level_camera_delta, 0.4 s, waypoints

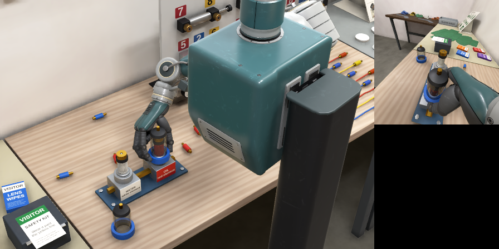R -73 1060 1183, 24 89 -39, -86 0 -52, 51, tips 15 13 124, 24 79 126, 6 79 126, -10 43 56, -22 42 51. Base. Camera 1136, 0 63 78, 100 -1 0

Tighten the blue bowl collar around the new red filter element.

R501500500501512500486t504520497i499489498m499488497r500500500l500500500 B500500500
